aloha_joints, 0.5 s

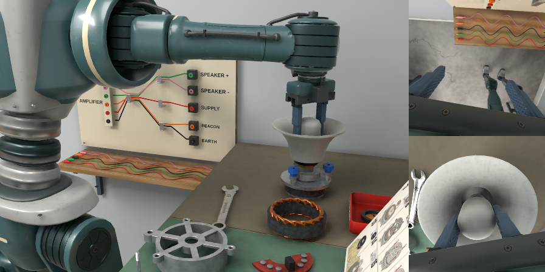R joints 84 74 -89 93 -92 85 -37, 443 -439 166, 0 0 -100, 84 -55 0, 57. L joints 72 -23 59 101 103 116 110, 442 372 251, 0 0 -100, 0 -100 0, 110. Torso joints 497. Base. Camera -543 -737 481, 81 49 -31, 51 -86 -2
[1.261, -0.406, 1.031, 1.757, 1.798, 2.017, 1.920, 1.00, 1.463, 1.288, -1.558, 1.630, -1.606, 1.485, -0.649, 0.52, 0.497, 0.000, 0.000, 0.000]

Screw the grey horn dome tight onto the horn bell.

[1.261, -0.406, 1.031, 1.758, 1.798, 2.018, 1.920, 1.00, 1.425, 1.289, -1.510, 1.638, -1.624, 1.494, 0.387, 0.48, 0.497, 0.000, 0.000, 0.000]
